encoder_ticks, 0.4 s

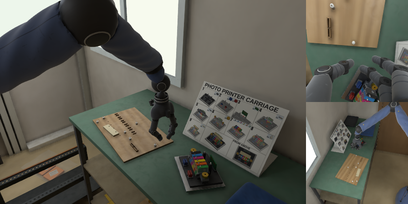R joints 44 134 -85 100 -52 21 149, 60 -993 103, 0 -6 -100, 12 -99 6, 30, tips 0 -19 176, 15 50 178, -15 18 178. Torso joints 626. Base. Camera -691 -567 736, 79 -39 -47, -45 -89 -1
2549,3568,1076,3182,1454,2283,3743,30,0,-19,176,15,50,178,-15,18,178,626,0,0,2048

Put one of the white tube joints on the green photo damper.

2557,3528,1074,3199,1468,2253,3750,21,0,-19,176,15,30,178,-15,18,178,626,0,0,2048
